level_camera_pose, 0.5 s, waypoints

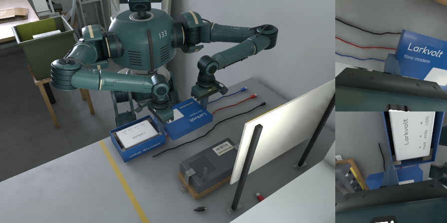R -36 746 732, 0 100 0, -56 0 83, 0. L 145 743 852, 1 100 0, -83 1 -56, 0. Base. Camera 855, -1 67 74, 100 1 0
R491687433500600500444500583000 L536686463501600500417501444000 B500500500

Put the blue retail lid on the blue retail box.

R467686429500600500446500584000 L512685457500600499416500446000
